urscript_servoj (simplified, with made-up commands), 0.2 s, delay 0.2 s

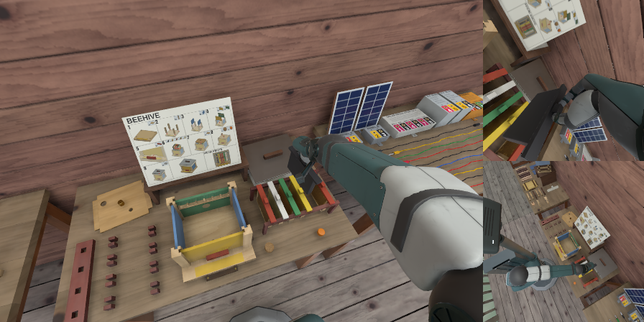R joints -67 26 100 12 -33, 312 569 324, 37 2 -93, -5 100 0, 8, tips 15 30 124, 15 62 125, 6 45 63. Torso joints 689. Base. Head 70 53. Camera -32 243 873, 21 57 -80, 94 -35 0
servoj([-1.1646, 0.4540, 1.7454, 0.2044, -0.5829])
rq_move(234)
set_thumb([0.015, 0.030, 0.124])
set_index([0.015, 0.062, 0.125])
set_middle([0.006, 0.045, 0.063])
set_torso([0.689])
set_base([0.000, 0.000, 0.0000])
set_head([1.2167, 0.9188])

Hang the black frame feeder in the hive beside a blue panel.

servoj([-1.1666, 0.4514, 1.7475, 0.2041, -0.5823])
rq_move(255)
set_thumb([0.016, 0.044, 0.120])
set_index([0.017, 0.048, 0.121])
set_middle([0.006, 0.044, 0.063])
set_base([-0.065, 0.001, -0.0199])
